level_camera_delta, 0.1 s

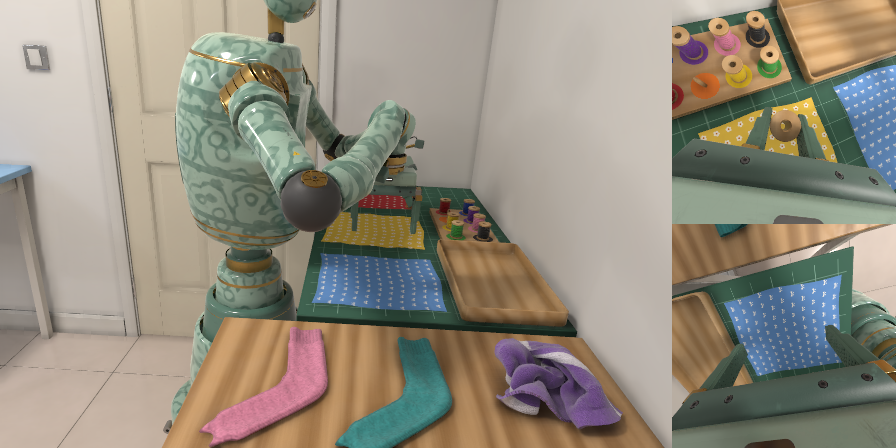R 113 358 932, 1 100 0, -100 1 4, 110. L 234 413 1282, 47 82 -33, -57 0 -82, 33. Base. Camera 521, 1 36 93, 100 -4 0

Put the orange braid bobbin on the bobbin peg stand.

R500500500 L534499526500484499497 B500500500
